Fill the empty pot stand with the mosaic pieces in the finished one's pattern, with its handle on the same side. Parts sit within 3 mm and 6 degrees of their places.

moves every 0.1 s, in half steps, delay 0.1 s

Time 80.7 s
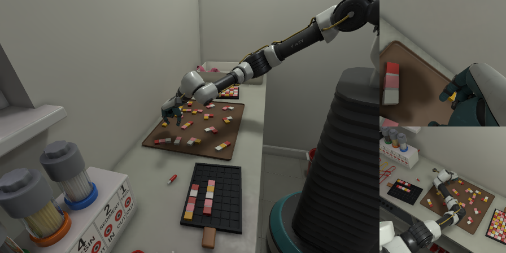C532 R473613443501600507407498537020t515522624i515571626m507543575r490540566l479539560e569559466

R468510587494506504500
R476508571496504504500
R486504547496504503500
R493500528
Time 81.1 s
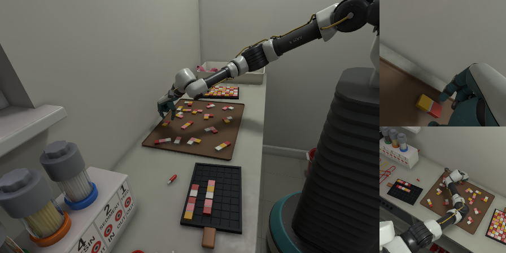C532 R465616461499600502409498541020t515522624i515571626m507543575r490540566l479539560e568554468

R498498513
hold
hold
hold
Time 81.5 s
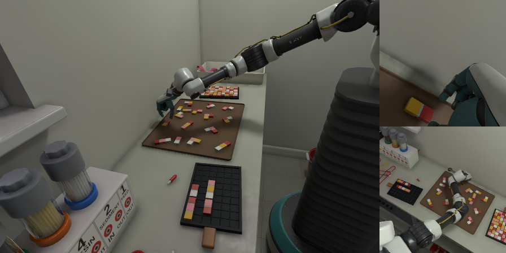C532 R463617465498600501409498542020t515522624i515571626m507543575r490540566l479539560e567554467

hold
hold
R506494496
hold
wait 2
